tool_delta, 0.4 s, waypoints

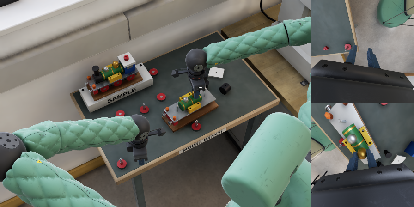R 113 1421 1077, 1 100 0, -22 0 97, 26. L -109 1381 752, 0 100 0, 12 1 -99, 31. Base. Camera 1552, -3 81 59, 100 4 0

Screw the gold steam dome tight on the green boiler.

R504501500500501602490 L500500499 B500500500
